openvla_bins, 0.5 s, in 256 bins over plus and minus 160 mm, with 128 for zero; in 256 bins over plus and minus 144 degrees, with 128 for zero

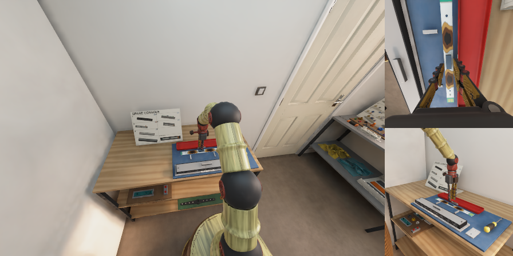R 74 151 1055, 0 74 67, -14 -66 74, 26. Camera 901, 0 -74 -67

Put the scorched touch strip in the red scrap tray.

128 133 131 128 128 128 50
